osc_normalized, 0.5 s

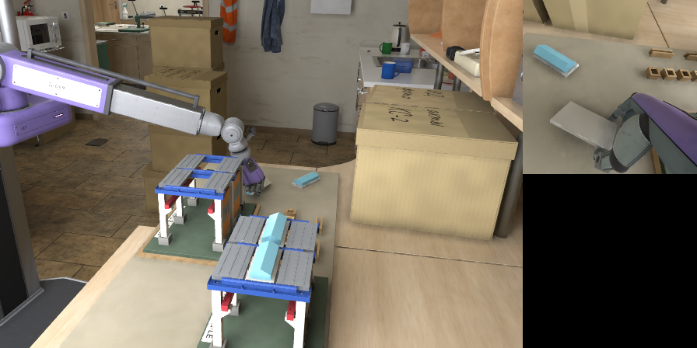R 765 267 41, -31 45 -84, 84 -28 -46, 30, tips 15 15 122, 15 82 123, 7 37 87, -9 31 78, -19 32 70. Base. Camera 1198 -1077 673, -26 89 -38, 96 29 2

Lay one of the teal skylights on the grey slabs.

[0.002, 0.001, -0.002, 0.000, 0.000, 0.000, 0.74, 0.007, 0.041, -0.008, 0.006, -0.064, -0.003, -0.001, -0.004, -0.019, 0.004, -0.002, -0.015, 0.007, -0.002, -0.017, 0.000, 0.000, 0.000]
